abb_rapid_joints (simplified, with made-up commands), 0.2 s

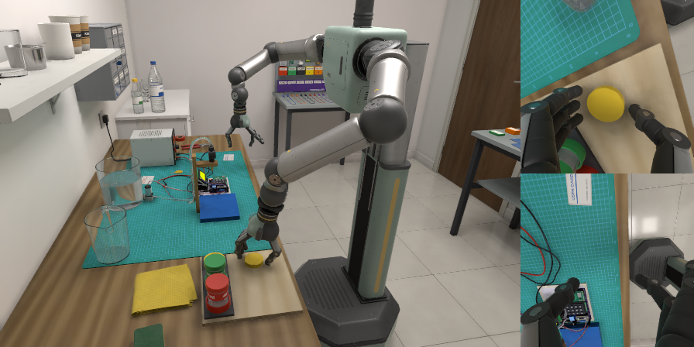R joints 77 63 -97 110 -75 -12 -43, 441 -334 137, 0 0 -100, -100 1 0, 80, tips 0 -50 145, 23 102 129, 0 48 146, -23 102 130. L joints 65 65 -103 97 -43 -14 87, 477 371 34, 19 -10 -98, -85 47 -21, 69, tips 0 40 144, 23 -43 146, 0 -47 147, -23 -43 146. Torso joints 812. Base. Camera 612 1211 710, -15 -89 -42, -99 17 1
T_ROB_R: MoveAbsJ [76.8,62.7,-96.6,110.1,-74.5,-11.9,-43.1], v10, fine, tool0;
T_ROB_R: g_MoveTo 79.6;
T_ROB_R: Set_thumb [0.0,-49.7,145.0];
T_ROB_R: Set_index [23.0,102.4,129.3];
T_ROB_R: Set_middle [0.0,47.6,146.4];
T_ROB_R: Set_ring [-23.0,102.3,129.6];
T_ROB_L: MoveAbsJ [65.4,65.5,-102.6,97.4,-43.1,-13.9,86.6], v10, fine, tool0;
T_ROB_L: g_MoveTo 68.8;
T_ROB_L: Set_thumb [0.0,39.8,143.9];
T_ROB_L: Set_index [23.0,-43.1,146.3];
T_ROB_L: Set_middle [0.0,-46.6,146.7];
T_ROB_L: Set_ring [-23.0,-42.8,146.3];
Set_torso [811.6];
Set_base [0.0,0.0,0.0];

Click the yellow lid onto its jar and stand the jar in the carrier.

T_ROB_R: MoveAbsJ [76.8,62.6,-96.6,110.1,-74.6,-11.9,-43.0], v10, fine, tool0;
T_ROB_R: g_MoveTo 79.9;
T_ROB_R: Set_thumb [0.0,-49.8,145.1];
T_ROB_R: Set_middle [0.0,48.0,146.4];
T_ROB_R: Set_ring [-23.0,102.3,129.8];
T_ROB_L: MoveAbsJ [65.0,65.6,-102.9,97.2,-42.7,-13.8,86.3], v30, fine, tool0;
T_ROB_L: g_MoveTo 82.7;
T_ROB_L: Set_thumb [0.0,57.8,144.9];
T_ROB_L: Set_index [23.0,-42.7,146.6];
T_ROB_L: Set_middle [0.0,-42.6,146.7];
T_ROB_L: Set_ring [-23.0,-43.0,146.2];
Set_base [-0.1,0.0,0.0];
